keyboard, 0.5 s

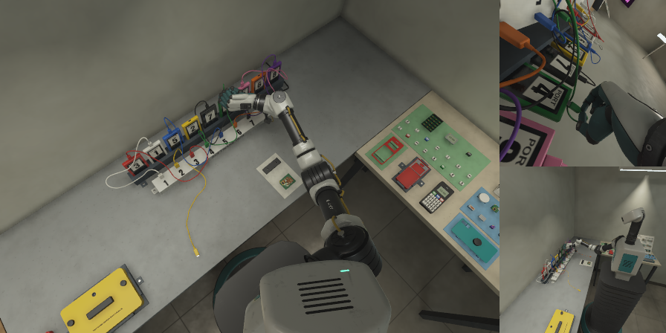R -94 947 696, -63 5 77, -78 -6 -63, 0, tips 17 38 106, 19 52 108, 7 44 66, -10 42 59, -21 40 54. Base. Camera 1143, 1 93 38, 100 -1 0

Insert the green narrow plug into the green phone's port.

> f10 thumb 0 3 -3 index 0 -3 -2 middle 0 0 -2 ring 0 1 -2 little -1 1 0
